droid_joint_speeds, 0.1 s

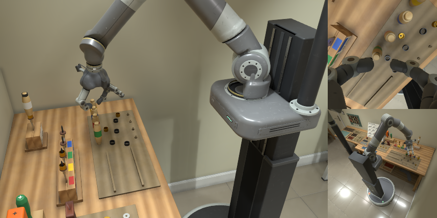R joints 30 37 1 102 -18 39 114, 564 -308 1044, 9 -12 -99, -84 -54 -1, 27, tips 0 -27 158, 30 125 157, 0 24 160, -30 125 157. Torso joints 917. Base. Camera 631 819 1721, -26 -80 -54, -95 31 1

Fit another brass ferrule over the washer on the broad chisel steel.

[0.50, 0.22, 0.09, -0.16, 0.07, 0.11, -0.38, 0.82, 0.000, 0.000, 0.000, 0.000, 0.000, 0.000, 0.000, 0.000, 0.000, 0.000, 0.000, 0.000, -0.002, 0.000, 0.000, 0.00]
